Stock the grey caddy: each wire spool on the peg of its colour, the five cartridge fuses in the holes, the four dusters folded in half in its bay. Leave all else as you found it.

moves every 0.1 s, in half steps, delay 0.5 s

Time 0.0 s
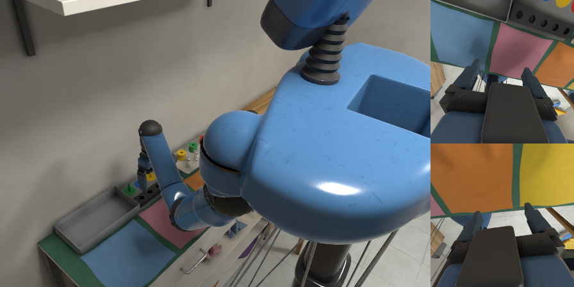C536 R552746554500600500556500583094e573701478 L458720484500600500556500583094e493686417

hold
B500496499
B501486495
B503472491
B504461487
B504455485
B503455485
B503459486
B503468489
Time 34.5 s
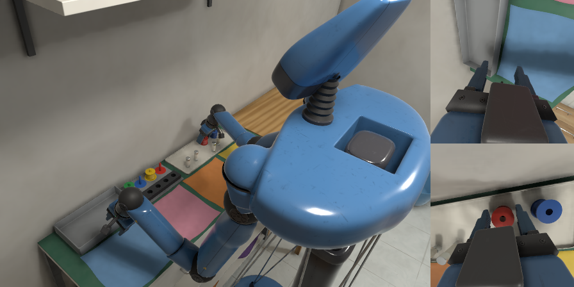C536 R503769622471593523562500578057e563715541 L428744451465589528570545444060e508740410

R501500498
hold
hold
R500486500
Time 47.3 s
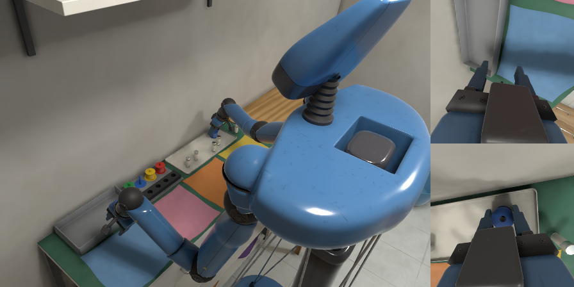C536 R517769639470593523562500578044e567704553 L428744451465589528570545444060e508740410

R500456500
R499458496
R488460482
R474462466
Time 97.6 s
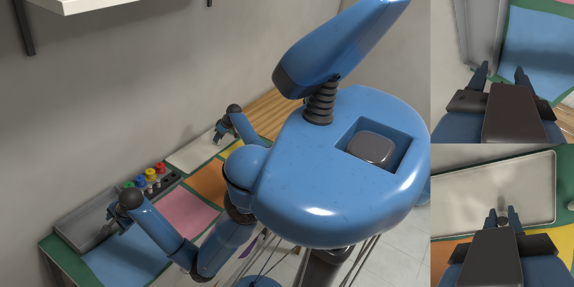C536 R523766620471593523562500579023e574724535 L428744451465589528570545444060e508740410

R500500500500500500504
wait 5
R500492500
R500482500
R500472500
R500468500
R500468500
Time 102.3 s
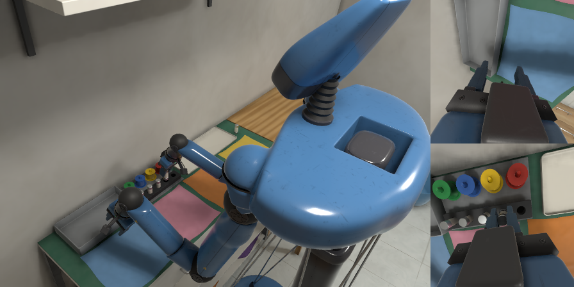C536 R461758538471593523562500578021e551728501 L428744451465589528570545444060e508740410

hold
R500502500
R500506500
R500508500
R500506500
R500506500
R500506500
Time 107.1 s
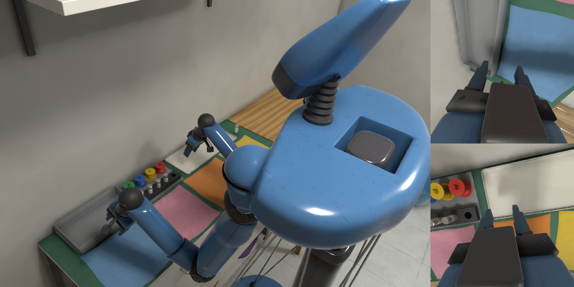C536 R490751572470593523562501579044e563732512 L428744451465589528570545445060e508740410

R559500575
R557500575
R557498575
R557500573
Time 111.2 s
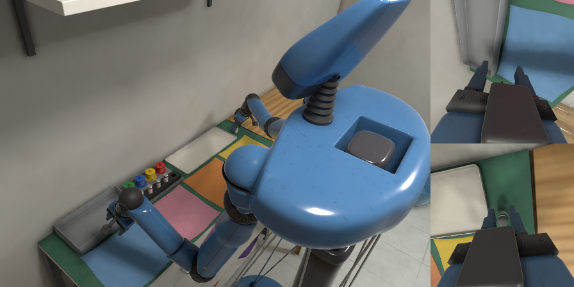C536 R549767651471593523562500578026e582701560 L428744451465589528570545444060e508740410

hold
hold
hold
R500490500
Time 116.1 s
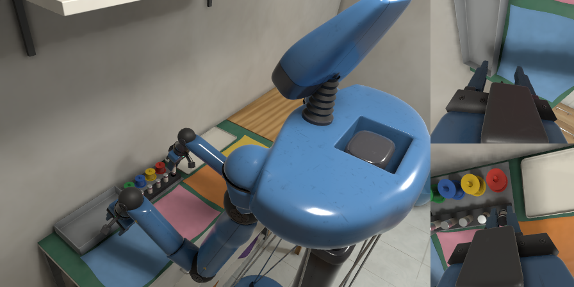C536 R469757548471593523562500579021e555730504 L428744451465589528570545444060e508740410

hold
hold
R500498500
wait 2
R500502500
R500504500
R500506500
R500508500
R500508500
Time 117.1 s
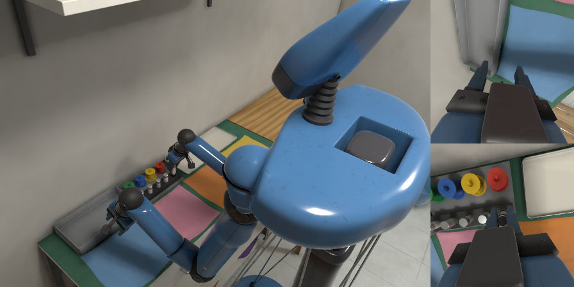C536 R469758548471593523562500579021e555730504 L428744451465589528570545444060e508740410

R500506500
R500506500
R500508500
R502510501
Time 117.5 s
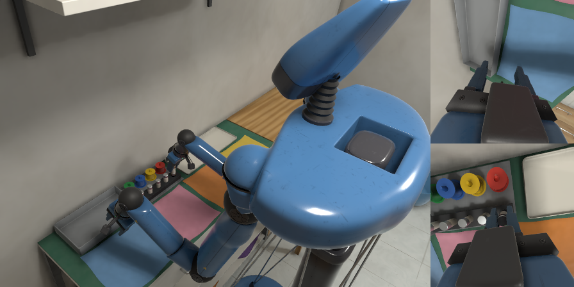C536 R469759548471593523562500579021e555730504 L428744451465589528570545444060e508740410

R502512499
R500512500
R500512500502500501500
R500508500
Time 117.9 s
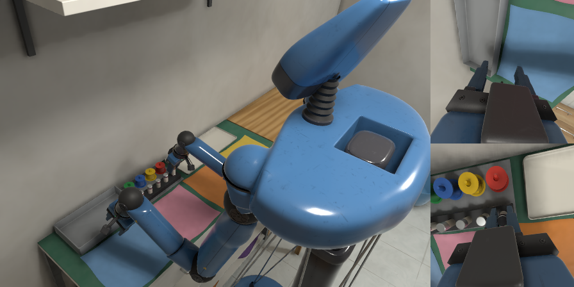C536 R469761548471593523562500579021e555730504 L428744451465589528570545444060e508740410

R500504500
R500502500
hold
hold
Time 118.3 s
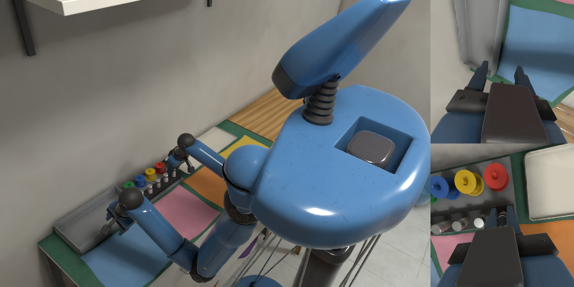C536 R469764548471593523562500579021e556731503 L428744451465589528570545444060e508740410

hold
R500500500500500500510
hold
hold
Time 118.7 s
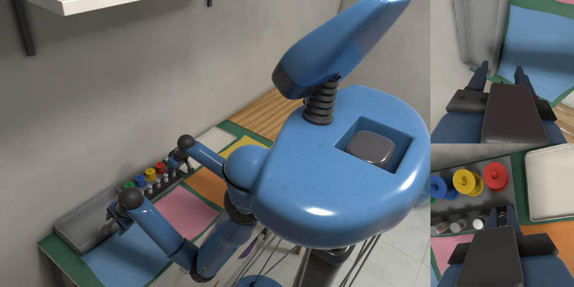C536 R469765548471593523562500579021e556731503 L428744451465589528570545444060e508740410

hold
hold
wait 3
R502480499
R505460497
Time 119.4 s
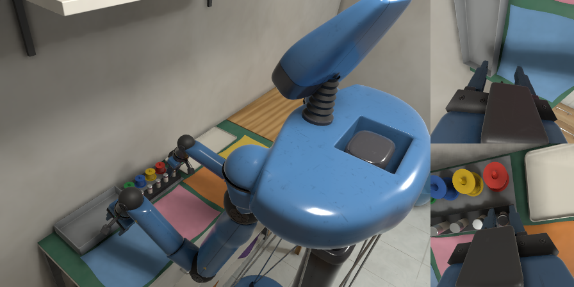C536 R469765548471593523562500579031e556731503 L428744451465589528570545444060e508740410

R505452495
R508456494500500500505 L502500501500500500497
R512466487501496498500 L504502501
R518476480503490497514 L507502504
R524482471505484495500 L511506507
R528486464505480495505 L514508510
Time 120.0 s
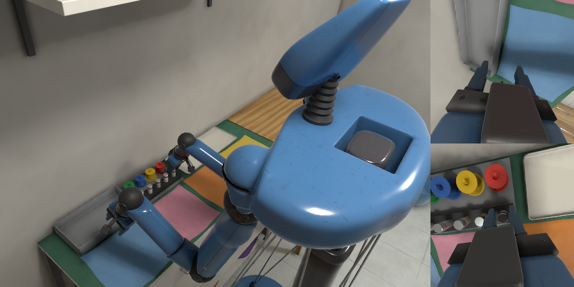C536 R469761548471593523562500579031e556731503 L428744451465589528570545444060e508740410

R526490463508476494500 L516508510500500500493
R521494466508474494500 L516508510
R516498469508476494500 L513510512
R511500472506476493500 L513510512
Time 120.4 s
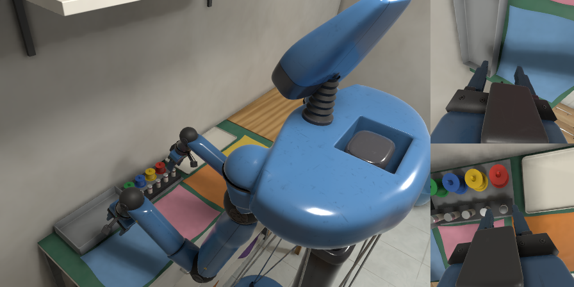C536 R472753545471593523559498581045e556731503 L429744451465589528570545444060e509740410

R510502476506476493500 L514508510
R510502476508474494500 L516508510
R509504473508472492500 L515508512499500498500
R509504473508472492500 L515508512
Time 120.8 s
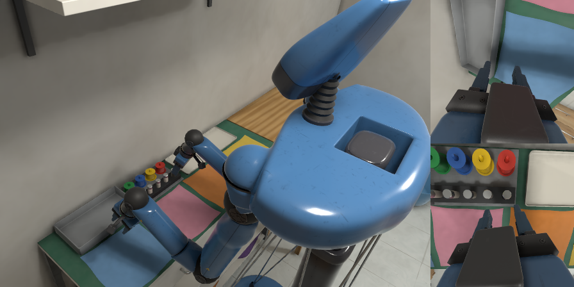C536 R477750537470593523544491590050e561734499 L432746454465589528570545445050e512741410

R509504473508472492500 L518510511
R507504473508472492500 L518510511499500498500
R507504475508470492500 L517510513
R507506475508468492500 L517510513499500498500
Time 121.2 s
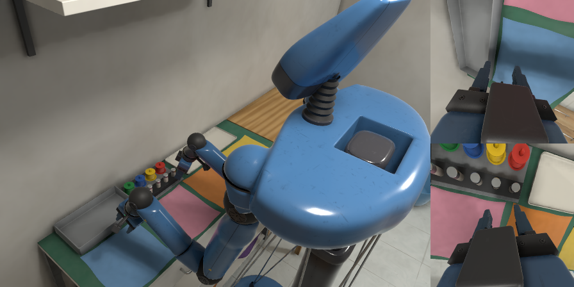C536 R480751531470593523525484596050e563736496 L435748456465589528570545444050e515741409

R507506475510470492500 L518510511
R505506474510470492500 L517508513497500497500
R505506474508470492500 L517508513
R504506476508470492500 L518510511499500498500
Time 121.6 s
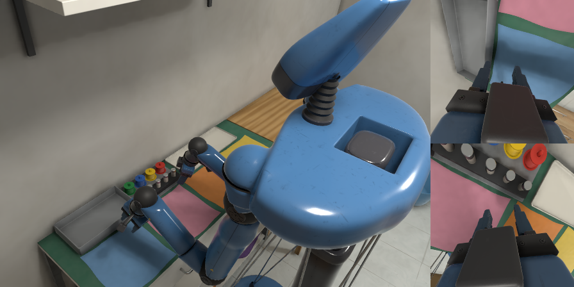C536 R481752525471593523503477597050e565737494 L439751459466590527571543444050e516742409

R504508478508470492500 L518510511499500498500
R503508480506472491500 L516508510497500497500
R503506480506474493500 L514508510
R501506480508474494500 L514508510499500498500
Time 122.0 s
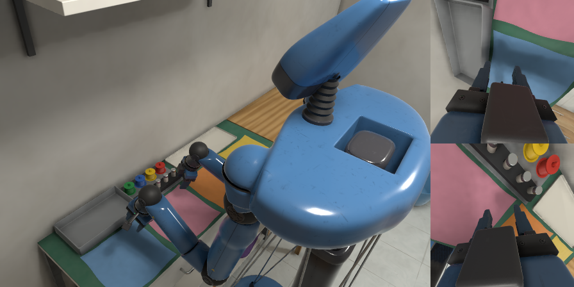C536 R483753519472593523475470592050e568738491 L443753462468591525572541443050e518742409

R501506482508474494500 L514506510499500496500
R502506484506476493500 L514506510
R502506484505480495500 L512506509499500498500
R502506486505482495500 L511506507
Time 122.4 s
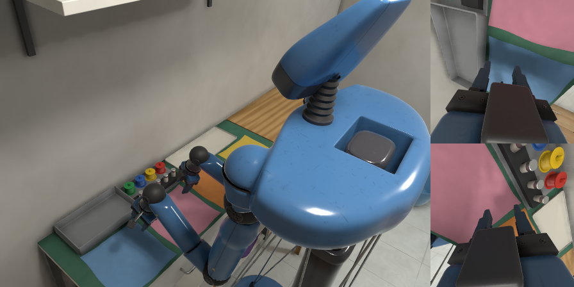C536 R484755514472594522454467582050e569738490 L447755464469592523572539443050e520742409

R501506490503482495500 L509504506499500498500
R498504491503484497500 L509504504
R498504493503488497500 L507502504498500499500
R500504494502492499500 L505502503
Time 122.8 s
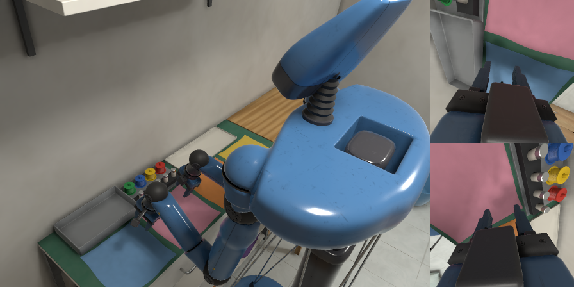C536 R484756511473594522439465571050e570739489 L450757466471593523573537442050e520742409

hold
R500498500500498500500
R500498500
hold
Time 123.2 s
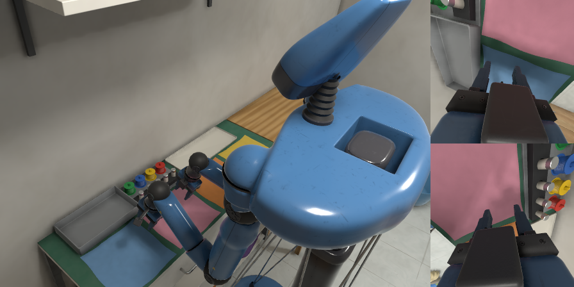C536 R484758508473594521429465561050e571739488 L452758468473594522574535442050e521742409

hold
hold
hold
hold
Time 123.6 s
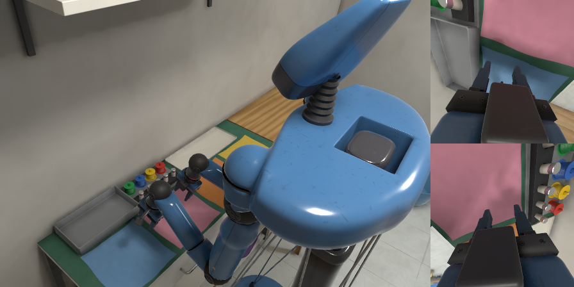C536 R484758507473594521426465558050e571739488 L452758468473594521574535442050e521742410

hold
R500496500 L501494498
R500484500e498484499 L501482498e498484501
R500468500e500466500 L500468500e500466500
R500454500e498456499 L500456500e498456501
R502448501e494456500 L500448500e495458505
R500450500e494458500 L500450500e495460505
R500460500e498460499 L500460500e500460500
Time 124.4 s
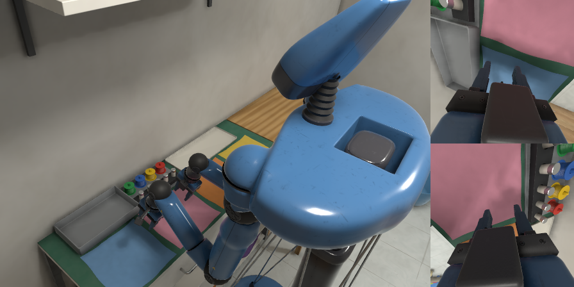C536 R484757507473594521426466558050e571738488 L452756468473594521574534442050e520741410

R500462500e500460500 L500462500e500460500
R500460500e500460500 L502460501e500460500
R501462498e500460500 L502462499e501460498
R502472499e504462499 L501472498e505460495
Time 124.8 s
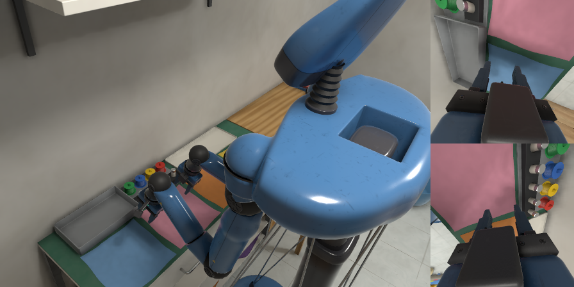C536 R484747507473594521426465558050e570731488 L452747468472594521574535442050e520734410

R502488501e506476500 Le505476497
L500498500
hold
hold
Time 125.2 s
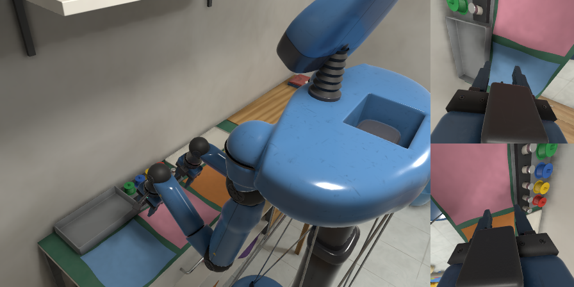C536 R484738507473594521426465558050e570722488 L452738468473594521574535442050e520725410

hold
B500501500
B500506500
B500514500
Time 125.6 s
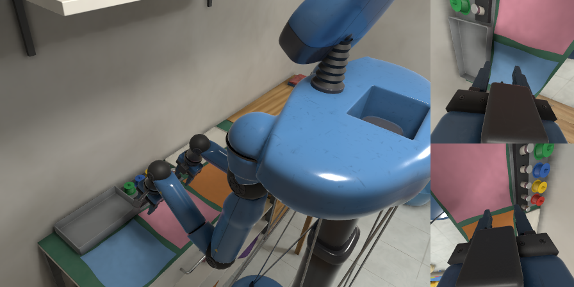C536 R484736507473594521426466558050e571717488 L453736468473594521574534442050e521720409

B500525500
B500535500
B500543500
B500548500
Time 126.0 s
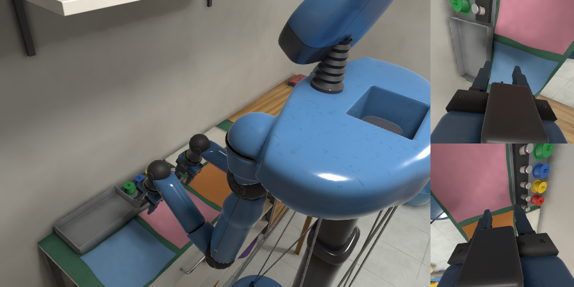C536 R483736507473594521426466558050e570717487 L452735467473594521574535442050e520720409

B500552500
B500553500
B500552500
B500549501
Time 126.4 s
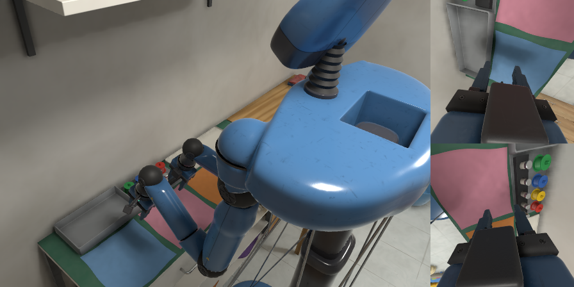C536 R476736498472594521426466558050e564717480 L445735458472594521574535442050e514720401

B500543501
B500535500
B500526500
B500515500
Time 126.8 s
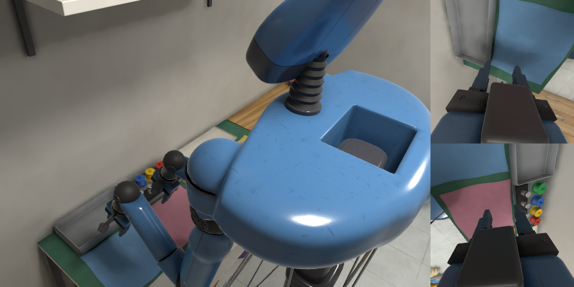C536 R460736477473594521426466558050e547717457 L428736438473594521574535442050e497720379

hold
hold
hold
hold
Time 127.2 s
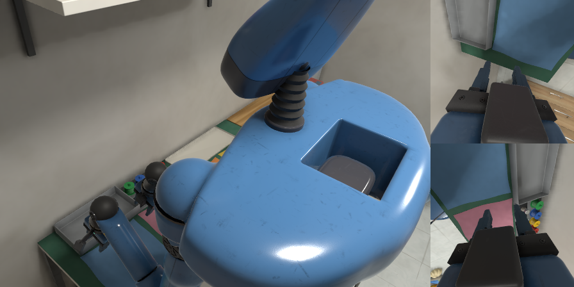C536 R450736465473594521426466558050e538717447 L419736425473594521574535442050e488720369

hold
R504522493494500492500 L504524493494500492500
R513546489488500484500 L510548492488500484500
R518562488485500479500 L515562491485500479500
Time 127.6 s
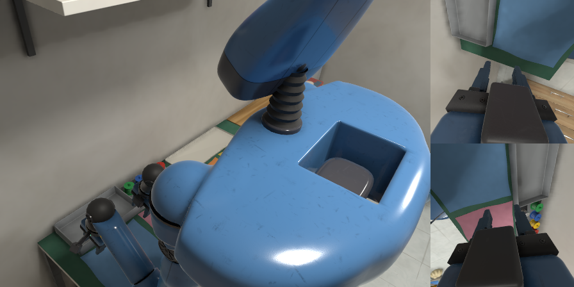C536 R449736464473594521426466558050e536717444 L418736424473594521574535442050e486720366

R518570488483502477500 L517568490483500477500
R516570488485502479500 L515570489485500479500
R513564489486500484500 L511566490488500482500
R508556492491500487500 L508556492491500487500
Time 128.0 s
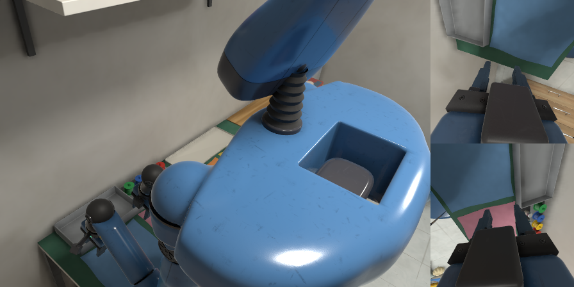C536 R450739462477596518425471559050e536717444 L418739423476596518575530441050e486720366

R505550495494500492500 L507550496494500492500
R505546495495500495500 L505546497495500495500
R505544497495500495500 L504542499495500495500
R502536499 L502536499
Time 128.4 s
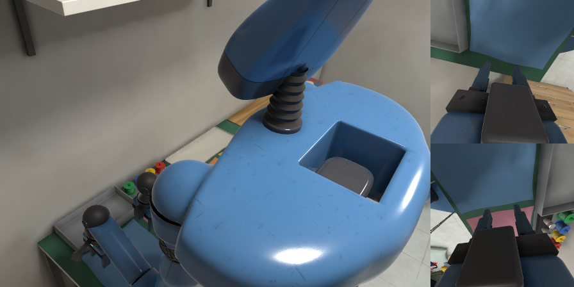C536 R454756460493600505422492562050e535716445 L422756421494600505578508438050e484719367

R502530501499500498500 L501530498499500498500
R502524501 L502524499
R500518500 L500518500
R501514498 L501514498
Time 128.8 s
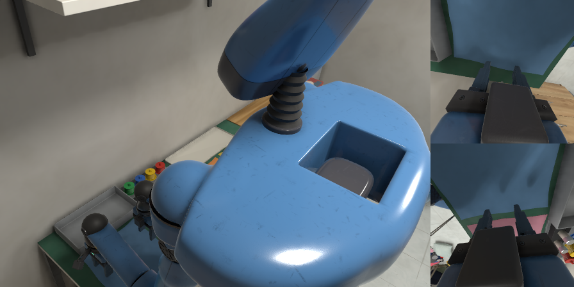C536 R455766459499600501422498562050e534716446 L423766420499600501579502438050e484719368

R501510498 L500512500
R500508500 L502510501
R500506500 L500506500
R500506500 L500506500
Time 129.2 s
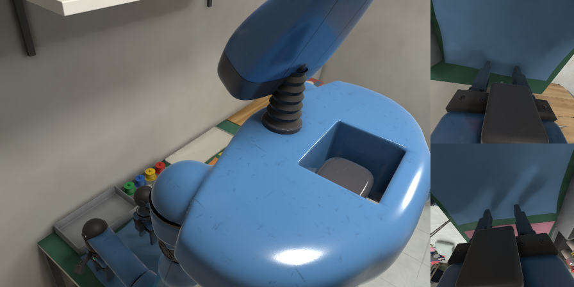C536 R455773459500600500422500562050e534716446 L423773420500600500579500438050e483719368

R500508500 L500508500
hold
hold
R500508500500500500494 L500508500501500498494
